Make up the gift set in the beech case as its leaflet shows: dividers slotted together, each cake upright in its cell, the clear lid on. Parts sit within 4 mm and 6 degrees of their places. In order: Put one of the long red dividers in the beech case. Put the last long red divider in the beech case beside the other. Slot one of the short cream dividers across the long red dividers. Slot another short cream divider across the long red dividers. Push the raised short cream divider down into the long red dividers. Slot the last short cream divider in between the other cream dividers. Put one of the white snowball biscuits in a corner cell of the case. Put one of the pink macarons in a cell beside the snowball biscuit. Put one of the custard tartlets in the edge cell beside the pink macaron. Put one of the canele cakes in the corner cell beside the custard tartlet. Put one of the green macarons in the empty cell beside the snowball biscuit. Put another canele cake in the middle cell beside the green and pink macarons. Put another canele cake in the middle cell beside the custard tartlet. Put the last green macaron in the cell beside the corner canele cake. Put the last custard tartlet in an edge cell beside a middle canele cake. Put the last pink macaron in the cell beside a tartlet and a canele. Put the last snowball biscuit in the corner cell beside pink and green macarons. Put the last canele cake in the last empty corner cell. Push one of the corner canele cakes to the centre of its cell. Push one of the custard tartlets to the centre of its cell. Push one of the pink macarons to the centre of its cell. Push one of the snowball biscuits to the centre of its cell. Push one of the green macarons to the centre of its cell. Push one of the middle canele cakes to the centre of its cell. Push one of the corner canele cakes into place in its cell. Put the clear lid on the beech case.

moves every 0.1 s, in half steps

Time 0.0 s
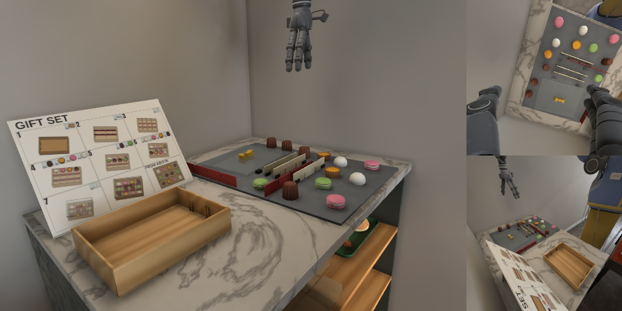C518 R559506513501600499453500412152t500408677i515590678m485590678e621358438

R501496497
R501500497
R500514496e495526509
R500530496e497542508
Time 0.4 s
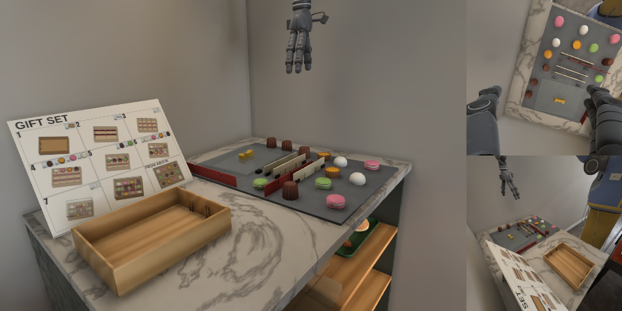C518 R559509513500600499453500412152t500408677i515590678m485590678e621359439

R501544497e496554511
R502544499e496554511
R501546497e496556511
R500542496e495554509
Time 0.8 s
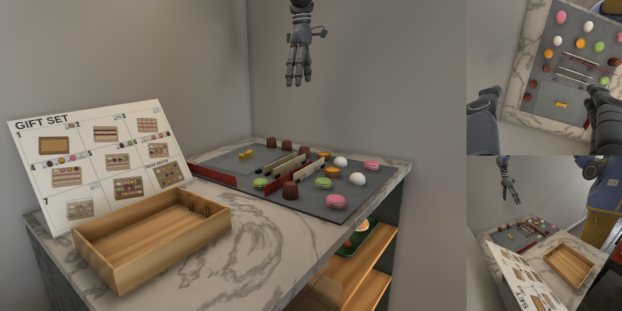C518 R559519513500600499453499412152t500408677i515590678m485590678e621369439

R502540495e495552509
R503536496e496550506
R501534497e496550506
R501524497e496542502
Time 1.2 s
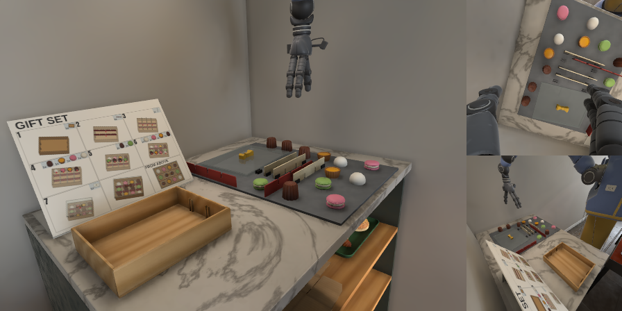C518 R559528513500600499453499412152t500408677i515590678m485590678e621378439

hold
R500498496
hold
hold
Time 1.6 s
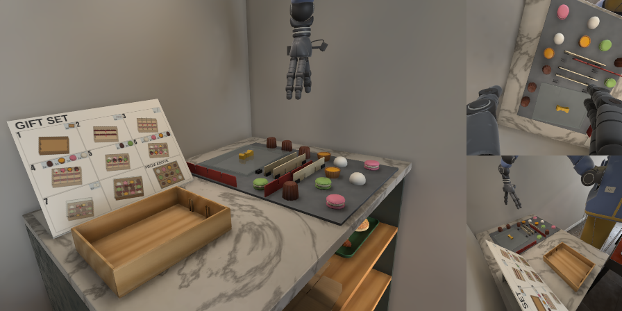C518 R559528513501600499453500412152t500408677i515590678m485590678e621380438

hold
hold
R504496498
R509496500 B500501502
R513496500500502500500 B500501504
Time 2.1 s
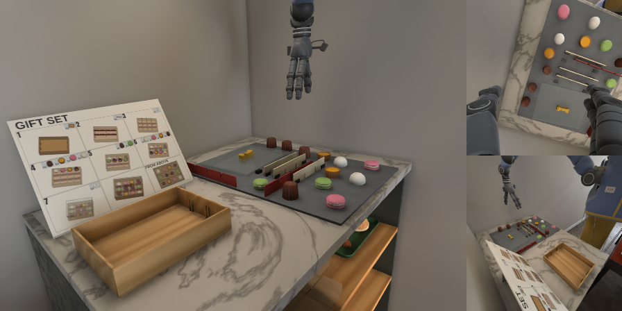C518 R559529513500600499453499412152t500408677i515590678m485590678e621380438

R518496500 B500502505
R524496504500502500500 B500502506
R529496505500504500500 B500502507
R534496505 B500503508
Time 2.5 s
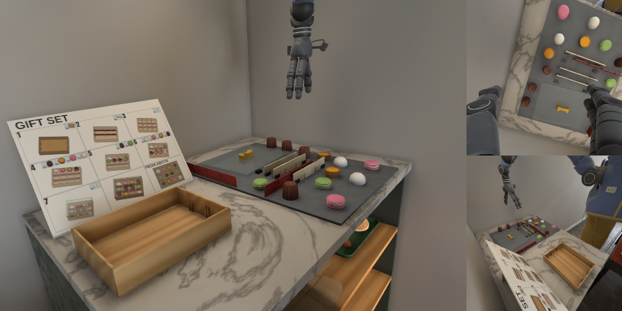C518 R559528513500600499452499412152t500408677i515590678m485590678e621380438

R538498506502504499500 B501504510
R543498506502504499500 B501504511
R545496509500506500500 B500504512
R553496512500506500500 B500505514
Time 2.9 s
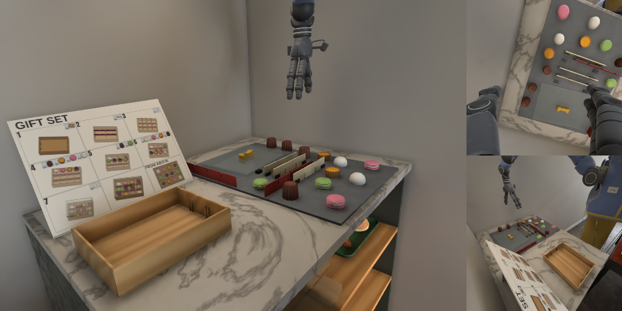C518 R559528513500600499452499412152t500408677i515590678m485590678e620381437

R557496512500506500500 B501506515
R560498513500506500500 B501506515
R563496514502506499500 B500506516
R567496514502508499500e521506498 B500506518
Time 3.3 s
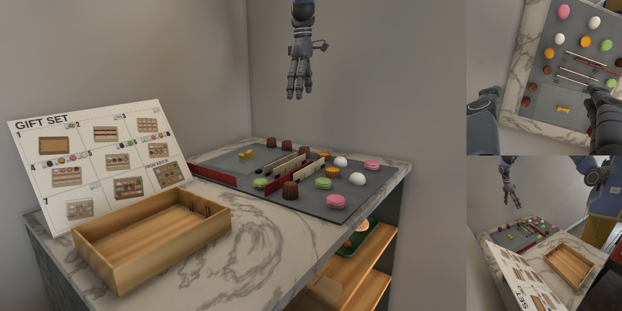C518 R560529513500600500452500412152t500408677i515590678m485590678e618381435

R572496514500508500500 B500507519
R575496516500508500500 B501507520
R578496517501508497500 B501507521
R580496518501508497500 B501508521
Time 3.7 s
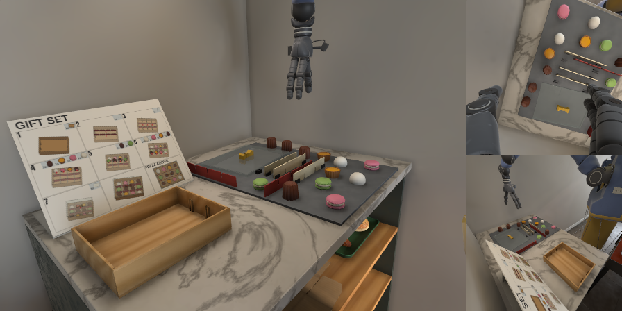C518 R559529513500600499452500412152t500408677i515590678m485590678e614381432

R583498519500508500500 B500508521
R585496518500510500500 B500508523
R590496520502510499500 B501509524
R590496520502510499500e524506499 B501509524
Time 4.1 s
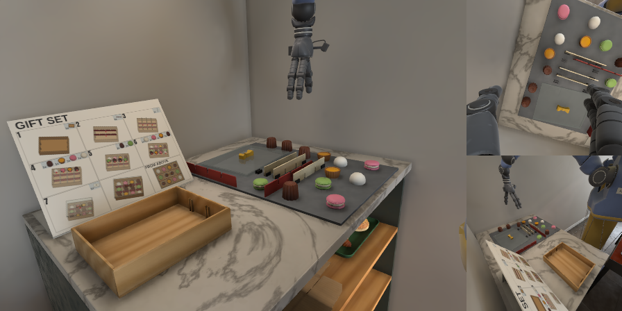C518 R560529513500600499452499412152t500408677i515590678m485590678e611382428

R590496520499510498500 B500509524
R593496521499510498500 B500509525
R595498520502510499500 B501509524
R596496522502510499500 B501509525
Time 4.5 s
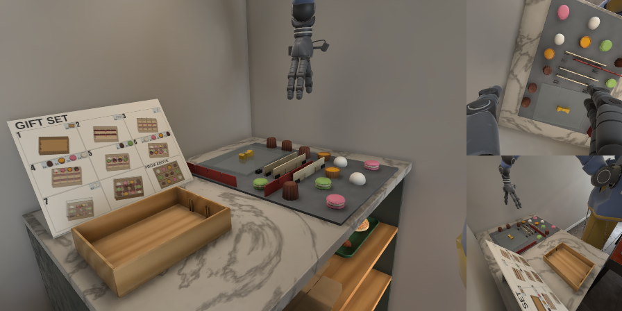C518 R560529513500600499452499412152t500408677i515590678m485590678e605381424

R596496522500510500500 B501509526
R596496522500510500500 B501509525
R595498520502510499500 B500509525
R596496522502510499500 B500509525
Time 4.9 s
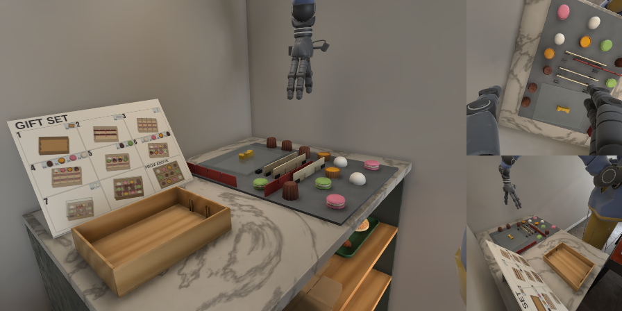C518 R560529513500600499452499412152t500408677i515590678m485590678e600382421

R597496521501510497500 B501510526
R595496520499510498500 B501509525
R592498519500510500500 B500509524
R594498523502510499500 B501509524
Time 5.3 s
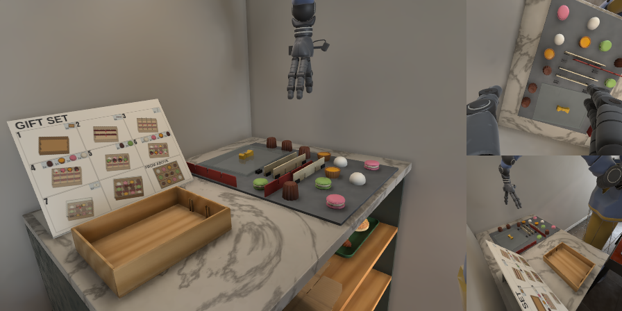C518 R560529513500600499452499412152t500408677i515590678m485590678e595384417

R593498521502510499500 B501509525
R588496521502510499500e515514508 B500509524
R587496517499510498500e514516511 B500508523
R585496518499508498500e517520512 B501508522
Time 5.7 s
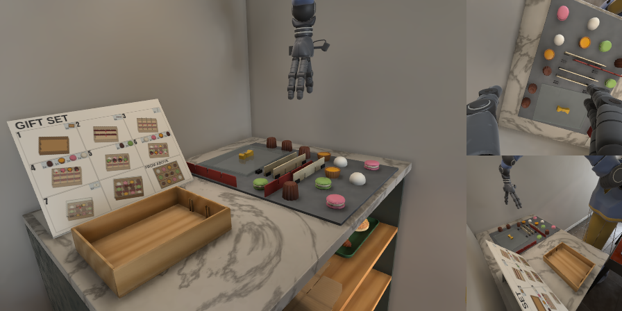C518 R560528513500600499452499412152t500408677i515590678m485590678e589385414

R581498520500508500500e520522513 B501508522
R578498517502508499500 B500508521
R575494516502508499500 B500507520
R574496515502508499500 B501507520
